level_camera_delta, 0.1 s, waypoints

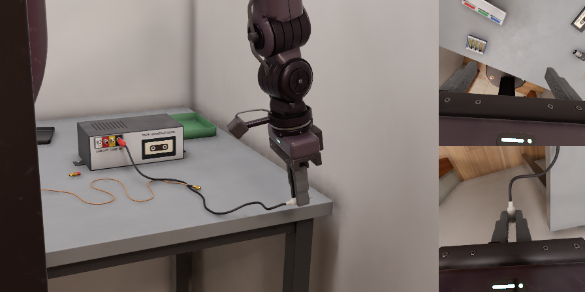R 141 403 970, 18 98 8, -27 -3 96, 11. L -654 124 904, 0 100 0, 71 0 70, 110. Base. Camera 1265, 1 31 95, 100 -2 0

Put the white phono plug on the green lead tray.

R473484513500501500489 L500500500500500500500
